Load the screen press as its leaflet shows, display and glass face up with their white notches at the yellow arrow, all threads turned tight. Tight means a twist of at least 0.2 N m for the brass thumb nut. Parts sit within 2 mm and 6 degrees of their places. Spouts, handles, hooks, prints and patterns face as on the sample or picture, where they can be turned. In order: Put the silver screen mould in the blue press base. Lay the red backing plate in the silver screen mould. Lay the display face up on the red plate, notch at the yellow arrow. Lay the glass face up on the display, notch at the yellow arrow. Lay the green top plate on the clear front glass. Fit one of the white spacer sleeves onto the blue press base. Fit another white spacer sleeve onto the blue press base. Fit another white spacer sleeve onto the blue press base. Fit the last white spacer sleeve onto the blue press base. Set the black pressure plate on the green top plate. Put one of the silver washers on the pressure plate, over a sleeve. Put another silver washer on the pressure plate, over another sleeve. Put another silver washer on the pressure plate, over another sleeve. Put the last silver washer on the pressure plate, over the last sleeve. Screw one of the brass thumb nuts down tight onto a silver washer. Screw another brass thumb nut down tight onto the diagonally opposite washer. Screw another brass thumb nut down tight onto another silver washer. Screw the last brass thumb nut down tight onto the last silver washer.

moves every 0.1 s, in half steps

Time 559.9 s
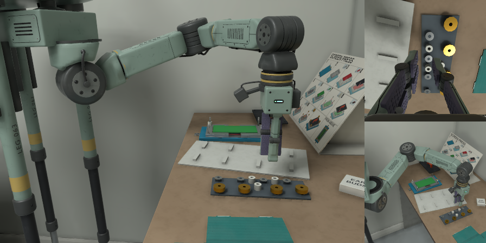C516 R549566399499600500487500401023e511507480

R512534489
R504518499
hold
hold
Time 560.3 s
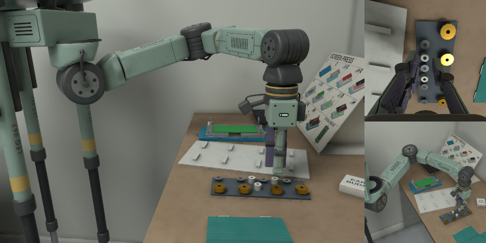C516 R551572397500600500486500401023e513509479

hold
R498512501500502500500
R497524499
R497526499
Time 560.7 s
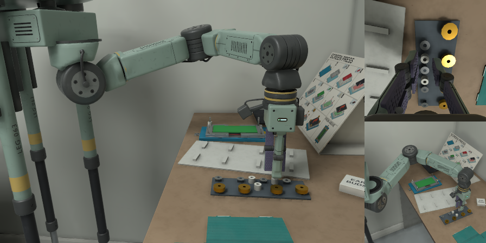C516 R550576397500600500485500401023e513510479

R498524501
R501516502
R500508500500500500486
hold
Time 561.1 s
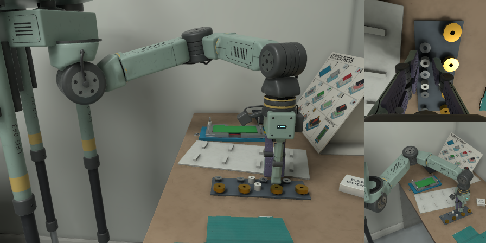C516 R550579397500600500485500401020e513512479

R500500500
hold
hold
hold
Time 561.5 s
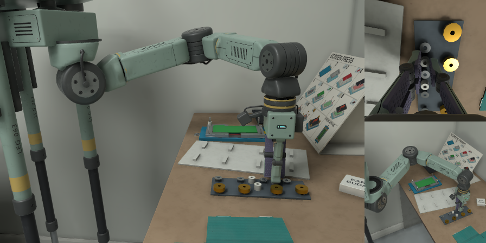C516 R550579397500600500485500401013e513512479

R500498500500500500494
R503492505
R509486516500498500500
R520480537500494500500
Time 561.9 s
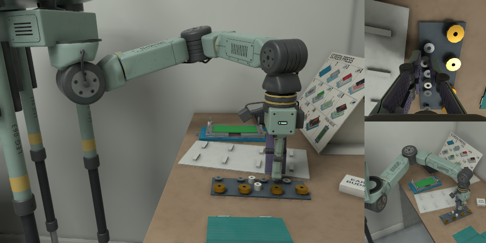C516 R552577400500600500486500401013e513511480

R533478560500490500500
R543478580500486500500
R545478595500484500500
R541480603500482500500
